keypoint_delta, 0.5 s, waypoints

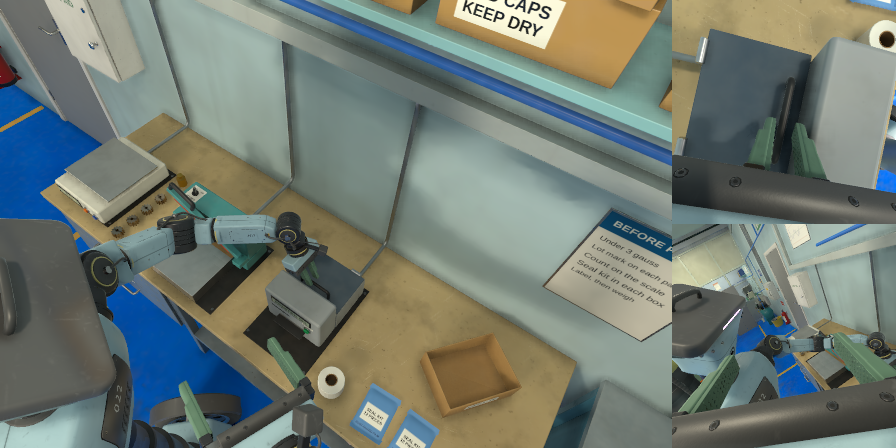R -112 559 175, -58 13 80, 81 21 55, 110. L -34 1166 647, 31 92 -24, -59 -1 -81, 21. Camera 2078, 3 81 59, 100 -3 0

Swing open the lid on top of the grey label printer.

R500500500 L511533492500500500500499500
